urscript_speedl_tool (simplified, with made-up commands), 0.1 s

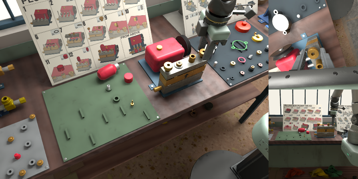R 234 493 521, 0 100 0, 14 0 -99, 36. Camera 621, 1 80 60, 100 -1 0

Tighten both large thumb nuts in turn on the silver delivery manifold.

speedl(in_tool([0.000, 0.000, 0.000, 0.00, 0.00, 0.00]), a=5)
rq_move(172)
